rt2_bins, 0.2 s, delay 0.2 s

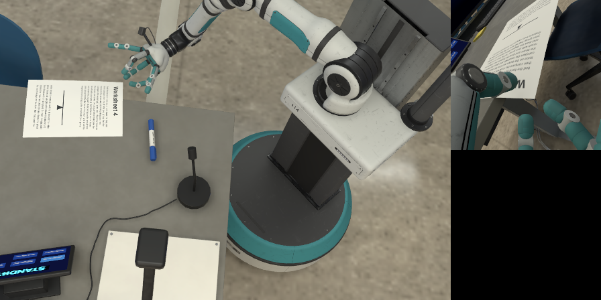R 372 -550 8, 97 -6 -22, -21 11 -97, 40, tips 0 -28 147, 113 -36 129, 17 23 146, -17 23 147, -113 -36 129. Camera 902 262 1444, -38 -25 -89, -75 65 13

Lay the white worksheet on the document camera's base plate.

0 128 128 127 129 127 127 190 128 128 128 128 128 128 128 128 128 128 128 128 128 128 128
